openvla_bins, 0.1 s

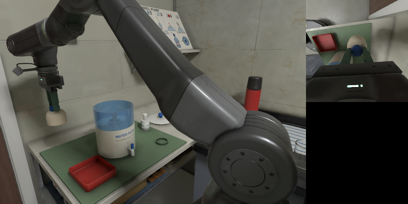R -378 17 703, 2 95 30, -70 -20 69, 35. Camera 439, -1 -95 -30

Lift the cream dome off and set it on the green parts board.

128 143 133 128 142 134 57
